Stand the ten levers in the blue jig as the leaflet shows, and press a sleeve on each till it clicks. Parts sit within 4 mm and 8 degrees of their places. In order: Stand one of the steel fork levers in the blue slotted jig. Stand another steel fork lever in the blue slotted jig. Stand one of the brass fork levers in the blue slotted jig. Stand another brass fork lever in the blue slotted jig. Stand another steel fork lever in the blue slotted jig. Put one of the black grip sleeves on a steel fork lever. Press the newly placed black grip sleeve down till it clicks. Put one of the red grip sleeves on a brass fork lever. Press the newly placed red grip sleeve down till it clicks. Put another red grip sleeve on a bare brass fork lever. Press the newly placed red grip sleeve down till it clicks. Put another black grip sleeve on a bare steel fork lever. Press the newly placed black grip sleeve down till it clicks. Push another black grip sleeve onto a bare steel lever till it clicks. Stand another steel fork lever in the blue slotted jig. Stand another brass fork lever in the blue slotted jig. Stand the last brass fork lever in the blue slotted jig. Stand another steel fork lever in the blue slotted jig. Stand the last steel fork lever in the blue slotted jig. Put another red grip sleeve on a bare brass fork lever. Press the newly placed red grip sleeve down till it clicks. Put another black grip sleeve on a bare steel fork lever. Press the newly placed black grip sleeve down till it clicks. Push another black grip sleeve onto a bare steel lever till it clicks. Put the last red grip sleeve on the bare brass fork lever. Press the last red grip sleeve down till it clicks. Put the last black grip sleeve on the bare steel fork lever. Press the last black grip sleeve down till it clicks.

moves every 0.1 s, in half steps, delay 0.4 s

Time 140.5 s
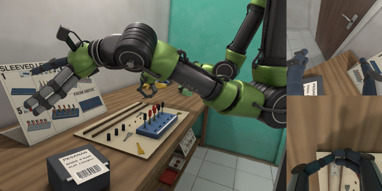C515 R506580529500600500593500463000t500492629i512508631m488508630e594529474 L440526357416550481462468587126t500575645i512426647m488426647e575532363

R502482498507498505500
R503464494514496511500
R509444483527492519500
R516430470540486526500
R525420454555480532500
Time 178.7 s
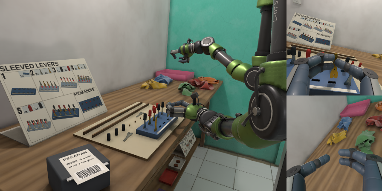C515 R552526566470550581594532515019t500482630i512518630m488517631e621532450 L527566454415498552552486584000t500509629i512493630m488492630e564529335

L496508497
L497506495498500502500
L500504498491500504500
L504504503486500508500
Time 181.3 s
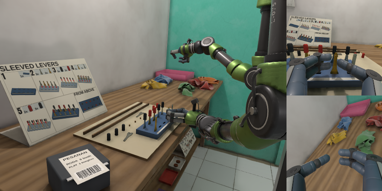C515 R552526566470550581594532515019t500482630i512518630m488517631e621532450 L528574456416499554553502584012t500515629i512486631m488486631e564530337

L509454496518494481500
L495450505523486472500
L477444516529476461500
L465444526536466450500
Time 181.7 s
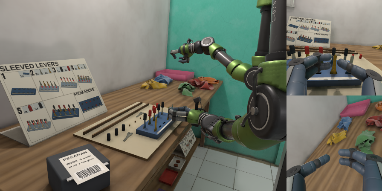C515 R552526566470550581594532515019t500482630i512518630m488517631e621532450 L531571454417499555555499583013t500515630i512486631m488486631e563529334

L454452532537458442500
L447462535536454435500
L445472537534452433500
L443478536533452431500
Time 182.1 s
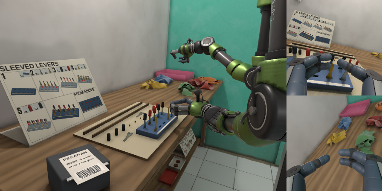C515 R552526566470550581594532515019t500482630i512518630m488517631e621532450 L531563455414505550549481585013t500515630i512486631m488486631e561528333

L443486536531452430500
L441492536529452428500
L441498536525454427500
L439504536524456425500
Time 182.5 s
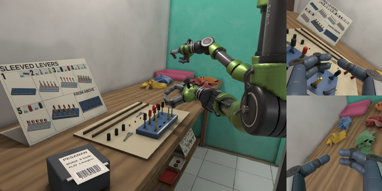C515 R552526566470550581594532515019t500482630i512518630m488517631e621532450 L522557460409528531515452586013t500515630i512486631m488486631e563531343

L439514534522458425500
L439524534518460424500
L441536532514462421500
L446548529510466423500
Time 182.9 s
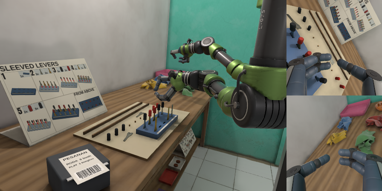C515 R552526566470550581594532515019t500482630i512518630m488517631e621532450 L512556466421559515470441575013t500515630i512486631m488486631e565533358

L453556524505470426500
L462560520500476433500
L471556513498482445500
L481550507496486457500
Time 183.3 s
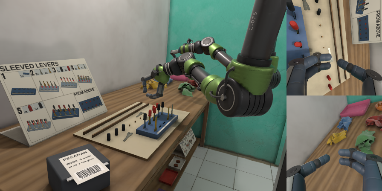C515 R552526566470550581594532515019t500482630i512518630m488517631e621532450 L502561472451587507431456557013t500515630i512486631m488486631e562532374

L489540502497492473500
L496532499497496485500
hold
L500508498498500498500
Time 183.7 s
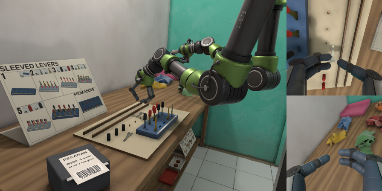C515 R552526566470550581594532515019t500482630i512518630m488517631e621532450 L496571476487599503411487544013t500515630i512486631m488486631e553529387

hold
L500500498
hold
hold
